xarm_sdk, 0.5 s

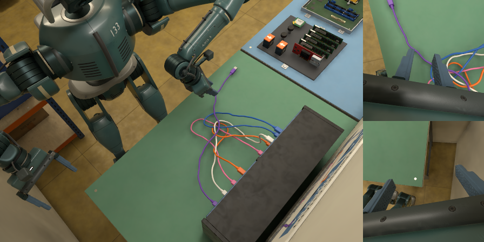R 372 -328 1031, 47 22 -85, 44 -90 0, 110. L 355 248 963, 15 52 -84, 96 -28 0, 34. Base. Camera 812 -140 1807, -43 23 -87, 60 79 -9
right.set_servo_cartesian([372.4, -328.5, 1031.5, 179.8, -31.4, 25.9])
right.set_gripper_position(850)
left.set_servo_cartesian([354.9, 248.3, 962.8, -180.0, -32.5, 73.8])
left.set_gripper_position(261)
base.move(0.0, 0.0, 0.0)

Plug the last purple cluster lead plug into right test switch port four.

right.set_servo_cartesian([372.2, -328.3, 1031.5, 179.8, -31.4, 25.9])
left.set_servo_cartesian([313.9, 338.5, 939.5, -179.7, -34.0, 96.0])
base.move(0.1, 0.1, 0.0)
